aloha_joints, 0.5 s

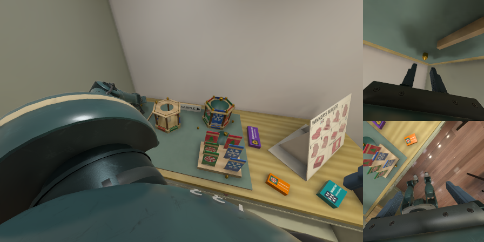R joints 119 41 -88 119 -60 97 -99, 330 -126 398, 0 0 -100, 0 -100 0, 110. L joints 46 73 -94 39 -142 13 95, 365 849 56, 37 70 -61, -88 48 1, 34. Torso joints 482. Base. Head 48 44. Camera 84 61 594, 48 54 -69, 74 -67 0
[0.797, 1.275, -1.649, 0.683, -2.479, 0.232, 1.660, 0.31, 2.085, 0.710, -1.538, 2.083, -1.047, 1.692, -1.728, 1.00, 0.482, 0.000, 0.000, 0.000, 0.838, 0.766]

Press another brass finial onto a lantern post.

[0.742, 1.177, -1.654, 0.533, -2.431, 0.162, 1.660, 0.25, 2.085, 0.710, -1.538, 2.084, -1.047, 1.692, -1.728, 1.00, 0.482, 0.000, 0.000, 0.000, 0.838, 0.766]
